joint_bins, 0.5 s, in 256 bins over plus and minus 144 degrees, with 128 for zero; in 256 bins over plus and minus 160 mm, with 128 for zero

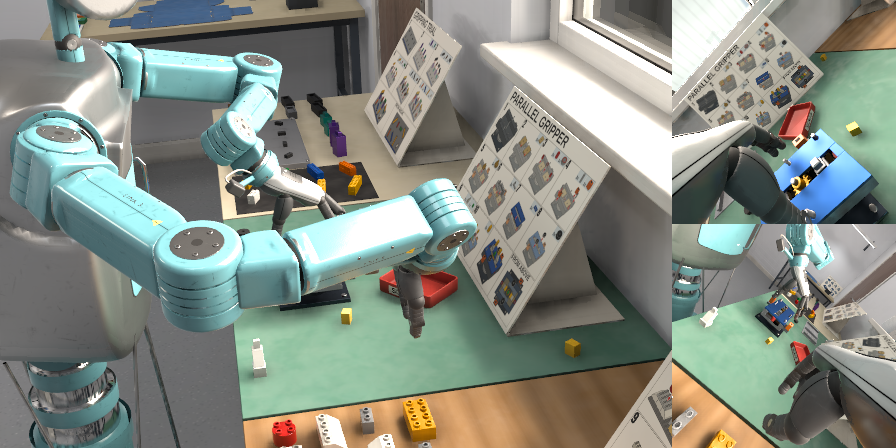R joints 83 58 -70 78 115 -81 -73, 524 -319 133, 0 0 -100, 2 100 0, 18, tips 15 24 124, 15 70 126, 6 43 74. L joints 87 20 -96 128 36 -102 104, 423 32 95, 3 2 -100, -100 1 -3, 96, tips 15 11 123, 24 -104 125, 6 -105 126. Torso joints 232. Base. Camera 305 -1354 773, 11 90 -42, 99 -15 -6

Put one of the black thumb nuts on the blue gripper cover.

128 128 128 128 128 128 128 48 128 128 128 128 128 128 128 128 128 130 128 129 129 131 127 128 254 128 128 128 128 128 128 128 128 128 128 128 128 128
